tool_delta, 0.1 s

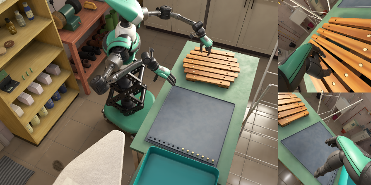R 85 1177 1054, 0 100 0, 99 0 -15, 96, tips 15 -12 123, 21 106 124, 4 106 125, -12 107 122, -28 104 102. L 432 1364 1497, 0 100 -1, -73 1 68, 25, tips 15 -19 124, 15 -75 125, 7 -44 74, -10 -40 66, -21 -39 60. Base. Camera 1449, -5 77 63, 100 6 0

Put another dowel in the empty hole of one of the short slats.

R498500501500500500500t500500500i500500500m500500500r500500500l500500500 L502499500500500500499t500500500i500500500m500500500r500500500l500500500 B509455451
